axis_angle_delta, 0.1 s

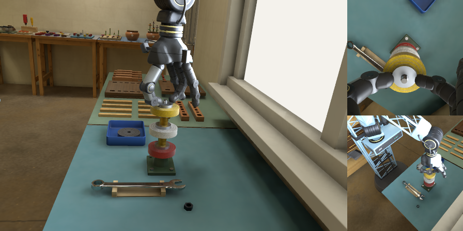R 701 1 201, -1 -1 -100, 77 64 -1, 34, tips 0 -31 159, 30 103 173, 0 27 160, -30 95 176. Camera 617 -749 441, 14 93 -34, 99 -12 8

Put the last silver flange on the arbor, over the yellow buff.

position: 0.0 -0.1 0.0; rotation: 0.82 -0.04 0.57 0.9; gripper: 3.2; thumb: 0.0 -0.1 -0.1; index: 0.0 0.1 0.0; ring: 0.0 0.0 0.0
